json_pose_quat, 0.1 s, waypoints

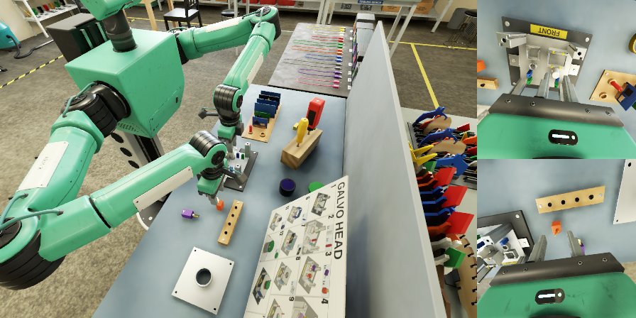R 469 -272 82, 0 0 -100, 1 -100 0, 42. L 439 -62 84, 0 0 -100, 1 100 0, 26. Base. Camera 669 -586 666, -24 61 -75, 94 33 -3
{"right": {"position": [0.469, -0.272, 0.082], "rotation": [0.002, -1.000, -0.005, -0.003], "gripper": 0.042}, "left": {"position": [0.439, -0.062, 0.084], "rotation": [0.002, 0.006, 1.000, 0.002], "gripper": 0.026}, "base": [0.000, 0.000, 0.000]}

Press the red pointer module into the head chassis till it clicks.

{"right": {"rotation": [0.000, -1.000, 0.000, 0.001]}, "left": {"position": [0.445, -0.022, 0.085], "rotation": [0.001, 0.091, 0.996, 0.002]}}
